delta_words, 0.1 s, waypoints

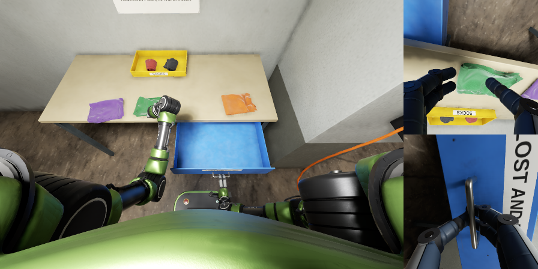R 124 948 182, -1 27 96, 0 -96 27, 0, tips 0 -4 144, 12 2 146, -12 2 146. L -244 712 482, -15 90 41, -98 -8 -19, 43, tips 0 31 145, 12 -30 146, -12 -29 147. Base. Head 0 63. Camera 1644, 0 89 45, 100 0 0

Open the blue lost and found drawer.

R right 1 near 10 tipaway 0t500512494i500480488m500481489 L near 1 tipaway 1 open 1t500500500i500500500m500500500 B500500500 E500500
